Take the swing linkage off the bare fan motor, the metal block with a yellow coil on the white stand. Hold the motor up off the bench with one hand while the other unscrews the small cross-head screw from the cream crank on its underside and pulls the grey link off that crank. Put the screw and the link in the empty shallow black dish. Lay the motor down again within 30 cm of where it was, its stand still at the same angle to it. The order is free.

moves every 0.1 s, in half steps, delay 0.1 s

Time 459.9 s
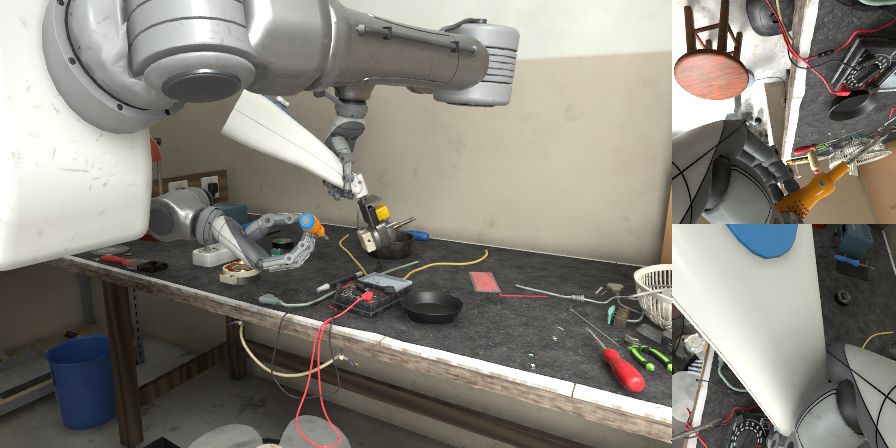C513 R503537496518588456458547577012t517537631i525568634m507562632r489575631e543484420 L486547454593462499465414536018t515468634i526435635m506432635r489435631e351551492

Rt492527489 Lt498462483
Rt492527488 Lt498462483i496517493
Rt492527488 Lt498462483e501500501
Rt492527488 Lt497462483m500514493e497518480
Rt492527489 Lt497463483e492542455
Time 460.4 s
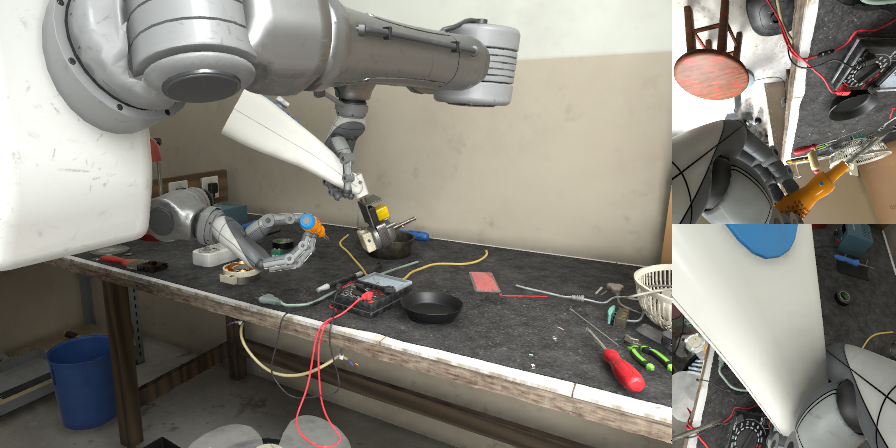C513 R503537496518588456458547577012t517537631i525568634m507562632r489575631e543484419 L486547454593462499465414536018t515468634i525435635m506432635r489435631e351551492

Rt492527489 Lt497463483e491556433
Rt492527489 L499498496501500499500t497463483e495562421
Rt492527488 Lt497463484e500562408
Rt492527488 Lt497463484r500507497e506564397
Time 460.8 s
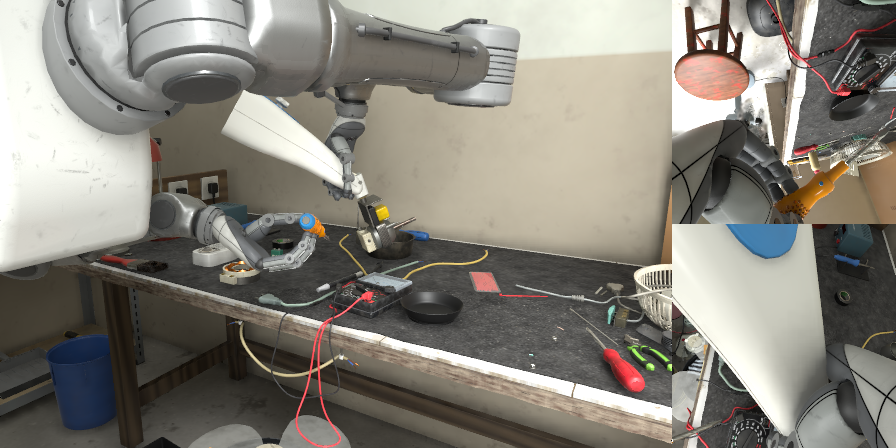C513 R503537496518588456458547577012t517537632i525568634m507562632r489575631e543484419 L486547454593462498465413536018t516468634i525435635m507432635r489435631e350561479

Rt492527489 L499498499t497463484e508550411
R499492499t492527489 Lt497463484e508526451
Rt492527489 Lt497463484r500506498
Rt492527489 Lt497463484
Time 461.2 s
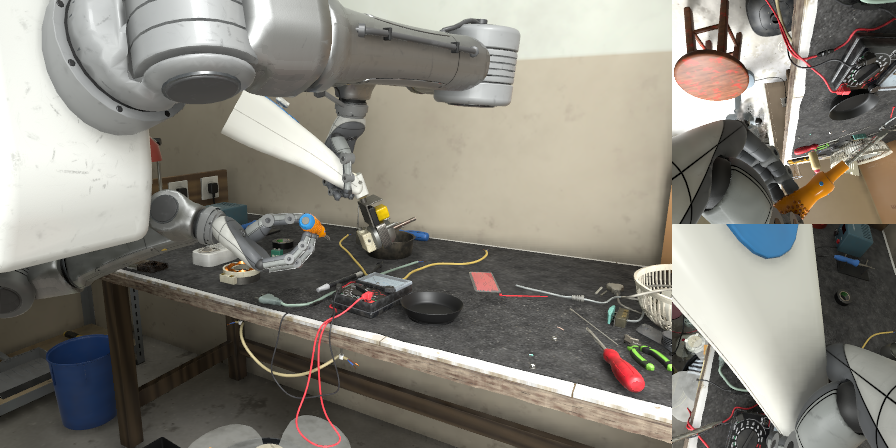C513 R503537495518588456458547577012t517537632i525568634m507562632r489575631e543484419 L486547454593462498465413536018t515468634i525435635m507433635r488435631e350571463

Rt492527489 Lt497463484
Rt492527489 Lt497463484
R494492497t492528489 L493498498501504501500t497463484
R492494497t492528489 L486500503506508503500t497463484
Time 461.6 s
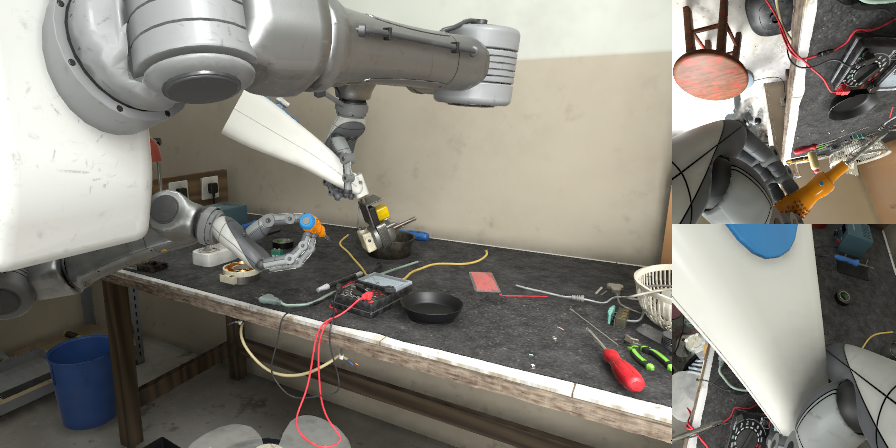C513 R503537496518588456458547577012t517537632i525568634m507562632r489575631e543484419 L486547454592462498465414536018t515468634i525435635m507432635r488435631e350571463

R486496497t492528488i500493498 L476504510508514506500t497463484
R480498494t492528488 L466508517513522507500t497463484
R475498494t492527488 L459510523515528507500t497463483
R472500491t492527488i499494499 L456510529517532509500t497463483
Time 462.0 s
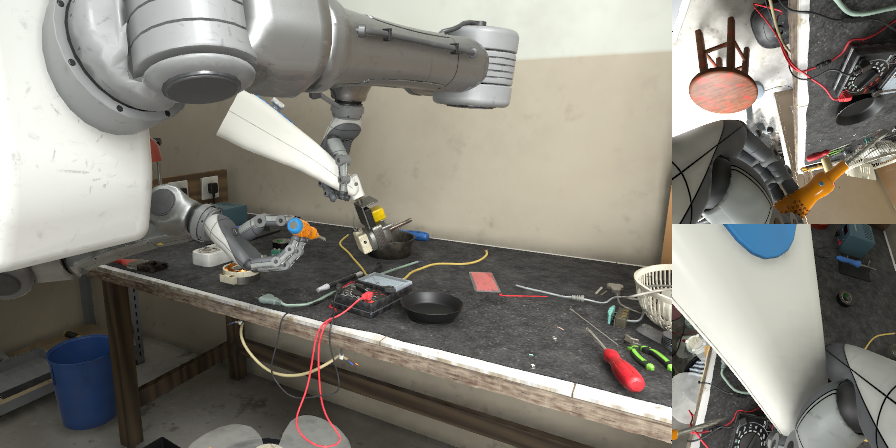C513 R500538495518588456458547577011t517537632i526567633m507562632r489576631e543485420 L480549456593467485473410534018t515468634i525435635m507432635r488435631e346566472

R472500491500502497500t492527489 L456510535517534506500t496463484
R472500491t492527489 L458510538515536504500t496463484
R473500493t492527489 L463508542514538503500t496463484
R472500491t492527489 L468506545514538503500t496463483
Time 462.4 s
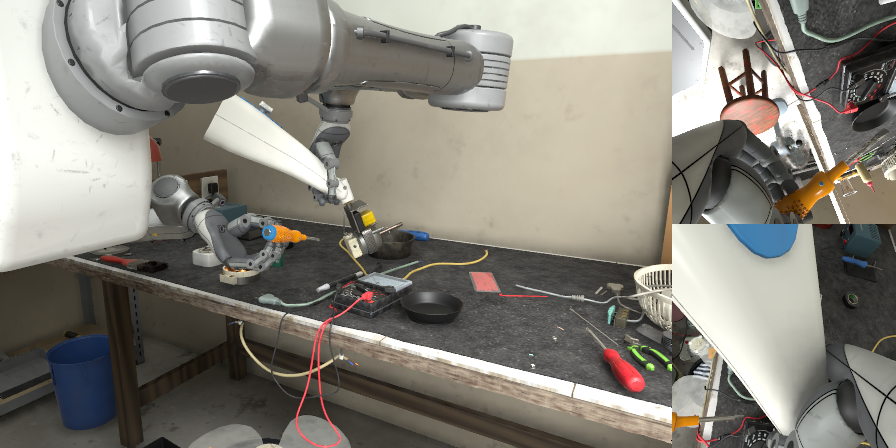C513 R495539493518588455459548577012t517538632i525568633m507562632r489576631e542486421 L471552463588474459486405529018t515468634i525435635m507433635r488435631e339555484

R472502491503502497500t492527489 L473506543516536502500t496463483
R472500491t492527489 L477504545516536502500t496463484
R476498493t492527489 L480502548514536503500t496463484
R480498494501500499500t492527489 L482498548514536503500t496463484
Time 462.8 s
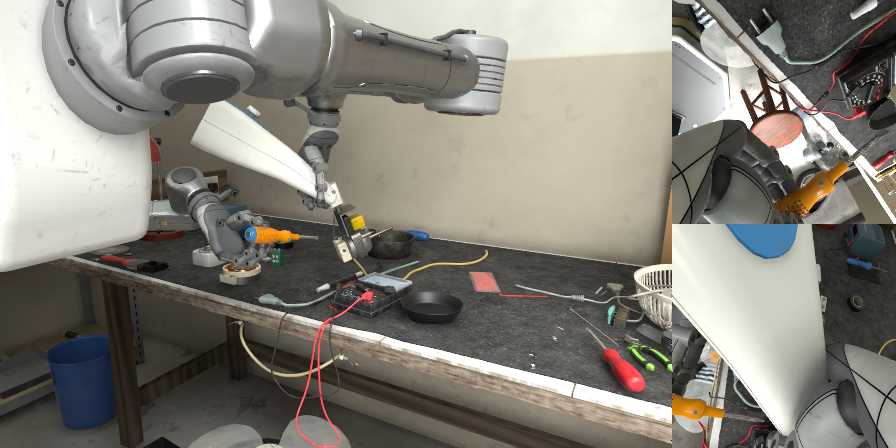C513 R489541492518588455460548578012t517538632i525568633m507562632r489576631e541487422 L465553472574481436494403522018t516468634i525435635m507433635r488435631e341548492

R487498496t492527489 L487498546515536504500t496463484
Rt492527489 L492496547515538504500t496463484
R497492497t492527489 L498496547515538504500t496463484
Rt492527489 L501494544515536504500t496463484
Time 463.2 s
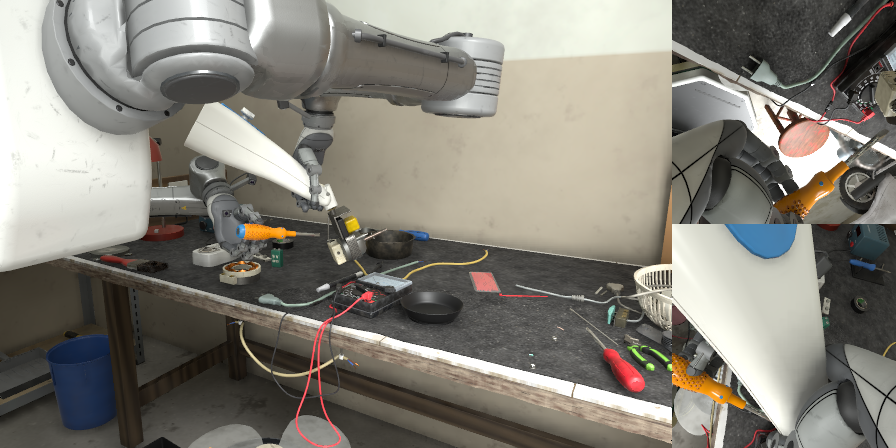C513 R487542492518587455459548578012t517538632i525568633m507562632r489576631e540488423 L462554481555490417501401513018t516468634i525435635m507432635r488435631e349540501

Rt492527489 L502494540514534503500t496463484
Rt492527489 L504494535514532503500t496463484
Rt492527489 L504494527511524503500t496463484
Rt492527488 L504494518508516503500t496463484
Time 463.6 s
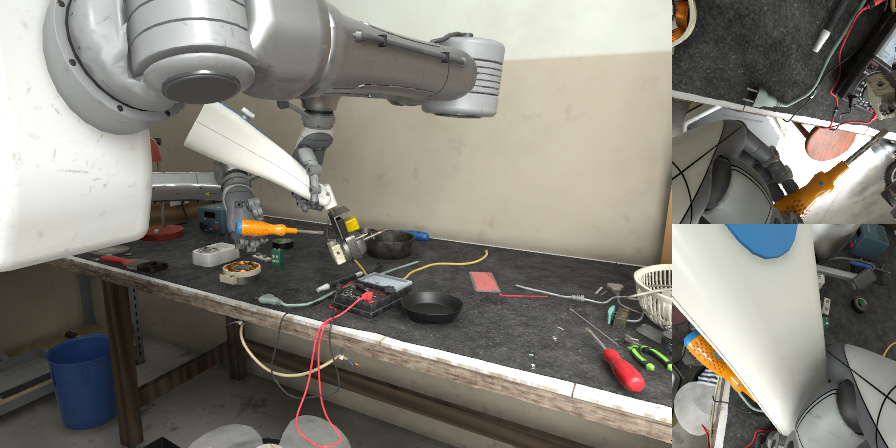C513 R487542492518587455459548578012t517538632i525568633m507562632r489576631e540488423 L461553490534499406505400502018t516468634i525435635m507432635r488435631e361532508

Rt492527488 Lt496463484
Rt492527489 Lt496463484
Rt492527489 Lt495463484
Rt492527489 Lt495463484
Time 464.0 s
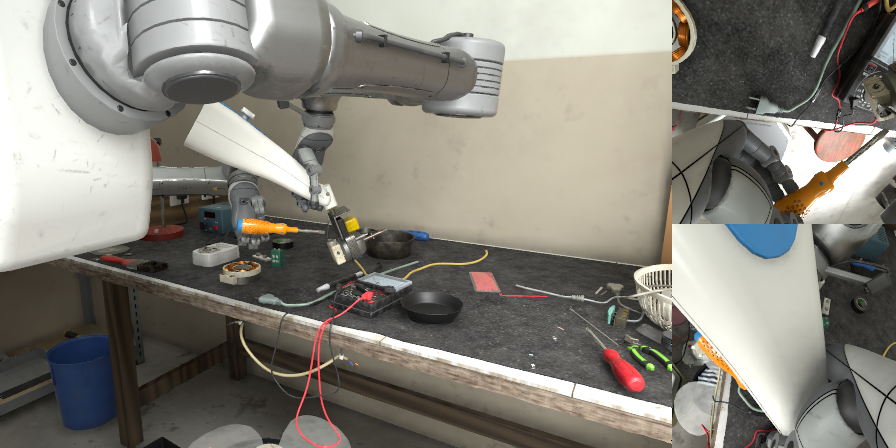C513 R487542492518587455459548578012t517538632i525568633m507562632r489576631e540488423 L461553491530502404506400500018t516468634i525435635m507432635r488435631e365529510

Rt492527488m500495497 Lt495463484
Rt492527488 L501498501501502499500t495463484
Rt492527489 L506502506501504499500t495463484
Rt492527488m499495498 L508504509503506500500t495463484
Rt492527488 L510506510503506500500t495463484
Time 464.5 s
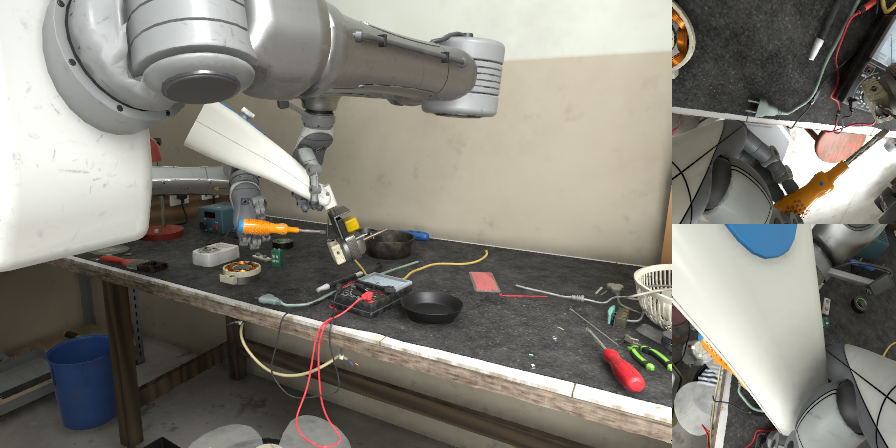C513 R487542492518587455459548578011t517538632i525568633m507562631r489576631e540488423 L462554493528502404505400499018t516468634i525435635m507433635r488435631e366529510

Rt492527488 L508506506t495463484
Rt492527489 L506506500503502500500t495463484
Rt492527489 Lt495463484
Rt492527489 Lt495463484
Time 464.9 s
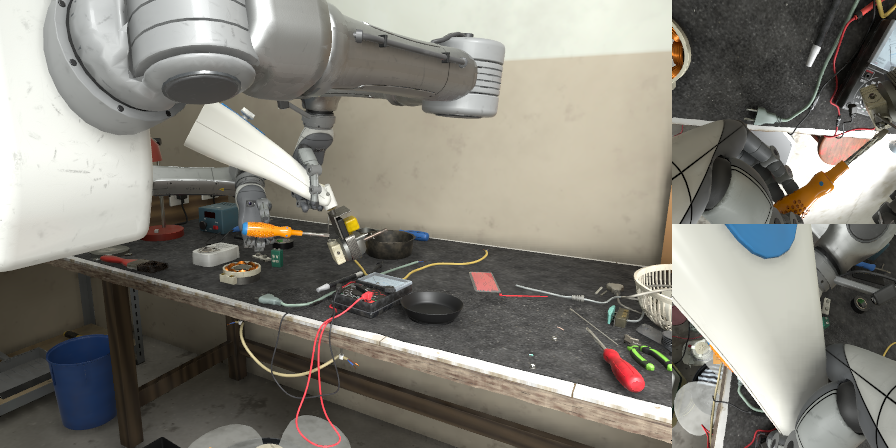C513 R487542492518587455459548578012t517538632i525568633m507562631r489576631e540488423 L464556494525504403505400497018t516468634i525435635m507432635r488435631e370528511

Rt492527489 L499498499t495463484m499515493
Rt492527488 Lt495463484
Rt492527488 Lt495463484r501506498
Rt492527489 L500500497t495463484
Rt492527489 L500502500501502499500t495463484
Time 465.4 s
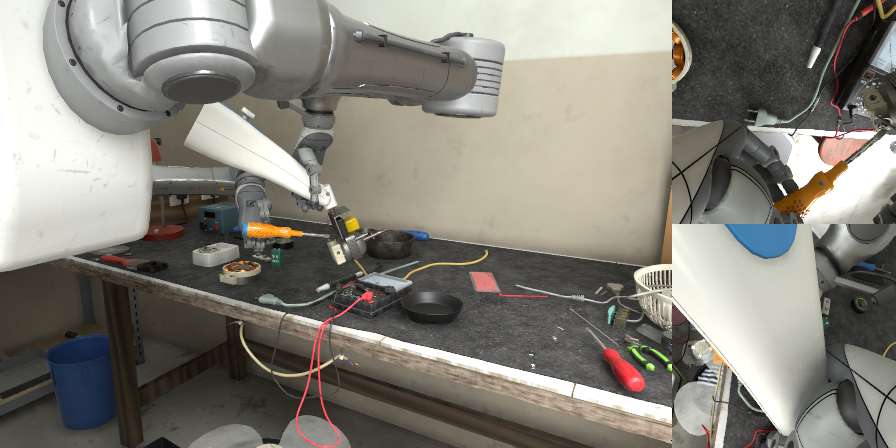C513 R487542492518587455459548578012t517538632i525568633m507562631r489576631e540488423 L464556494525504403505400497018t516468634i525435635m506433635r489435631e370528511

Rt492527489 L500504500t494463484
Rt492527488 L501502499t494463484
Rt492527488 L501500496t494463484
Rt492527488 L502498493t494463484
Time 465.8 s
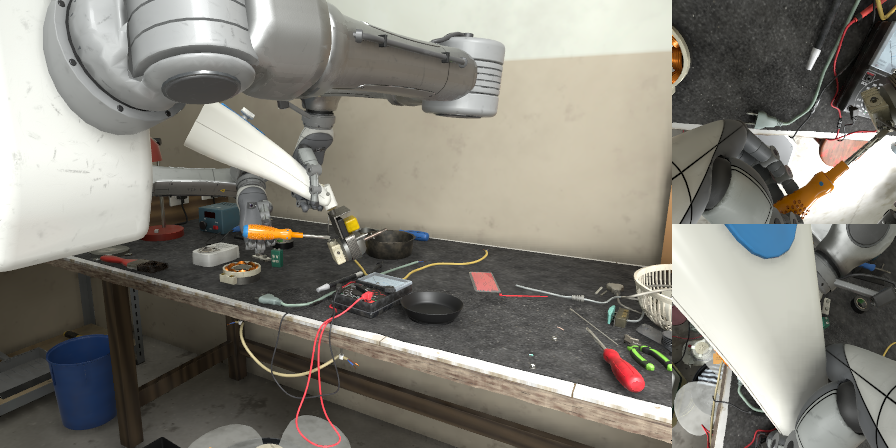C513 R487542492518587455459548578012t517538632i525568633m507562631r489576631e540488423 L464557495524504403505400497018t515468634i525435635m506433635r489435631e371528510

Rt492527489 L500498492t494463484
Rt492527489 L500498492t494463484
Rt492527489 Lt494463484
Rt492527488 L500500497500498500500t494463484
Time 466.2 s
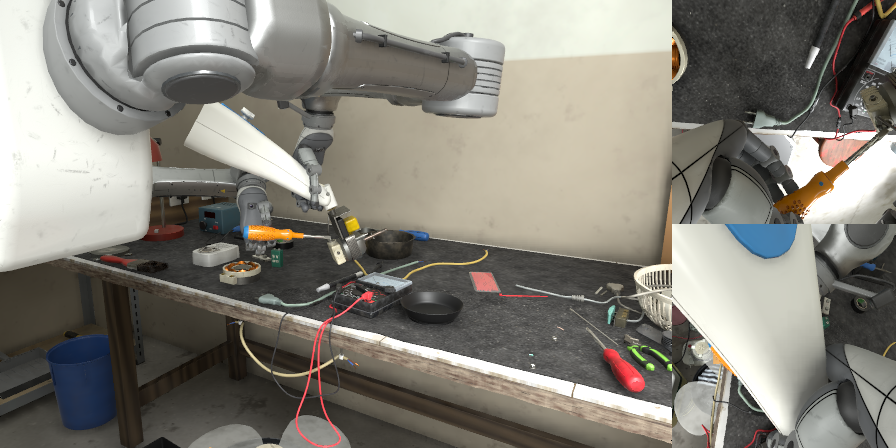C513 R487542492518587455459548578012t517538632i525568633m507562631r489576631e540488423 L464557494524504403505400497018t515468634i525435635m506433635r489435631e371529510

Rt492527488 Lt494463484
Rt492527488 L499500499500498500500t494463484
Rt492527489 L500498497500498500500t494463484
Rt492527489 Lt494463484
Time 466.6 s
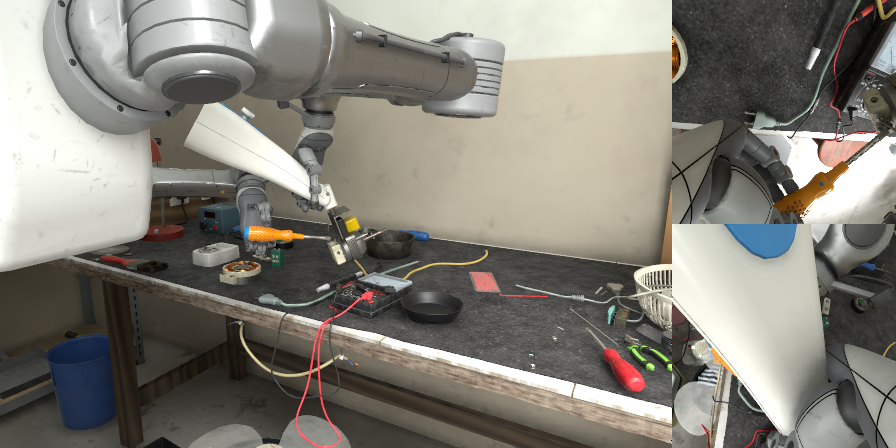C513 R487542492518587455459548578012t517538632i525568633m507562631r489576631e540488423 L464558494526504403505400497018t515468634i525435635m506433635r489435631e370529510

Rt492527488 Lt494463484
Rt492527488r500485494 Lt494463484
Rt492527488 Lt494463484
Rt492527488 L499498490497492500500t494463484
Rt492527489r499486495 L500498480493484498500t494463484
Rt492527489 L500500472490476498500t494463484
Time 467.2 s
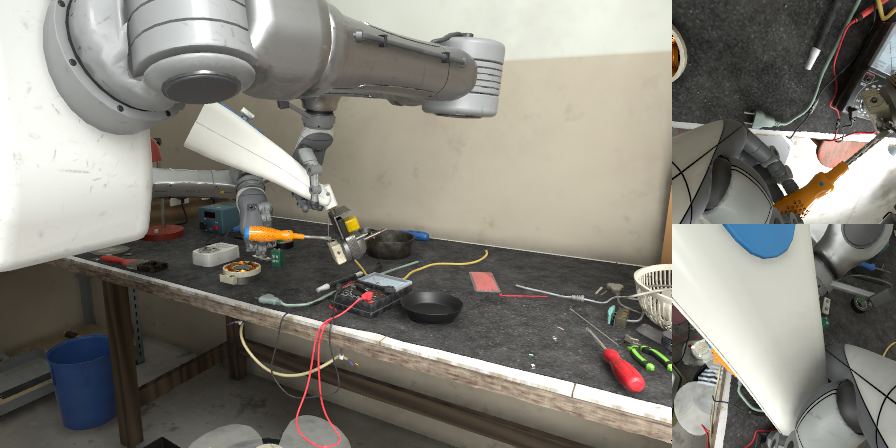C513 R487542492518587455459548578011t517538631i525568633m507562631r490576631e540488423 L464558494526504404504400497018t515468634i525435635m506433635r489435631e369530510

Rt492527488 L502500467489470497500t493463484
Rt492527488 L503500463487468496500t493463484
Rt492527488 L505498462486466497500t493463483
Rt492528488i499491499m500494498 L509498463486466497500t493463483
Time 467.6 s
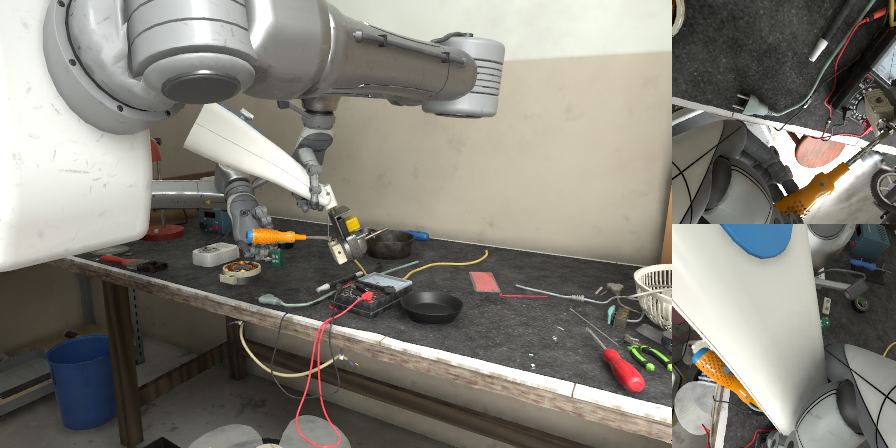C513 R487542491518587455459549577011t517538632i525568633m507562631r489576631e540488423 L466558488546496411502400506018t515469634i525436635m506433635r489435631e360536505

R499492499503502497500t492528488 L512496463486466497500t493463483
Rt492529488i499491498 L515496463486466497500t493462483
Rt492529488 L515494463486464497500t493462483m500514493r500505498
Rt492529488 L517494466485464496500t493462483
